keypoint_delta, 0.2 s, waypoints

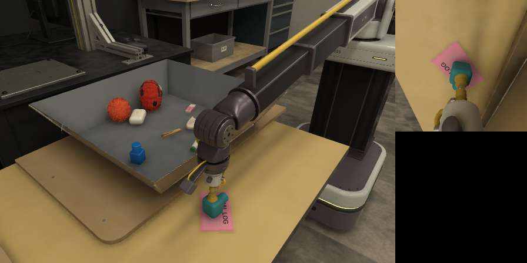R 31 486 494, 0 100 0, -93 0 37, 40. Camera 519, 0 52 85, 100 1 0

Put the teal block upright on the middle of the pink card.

R500494500
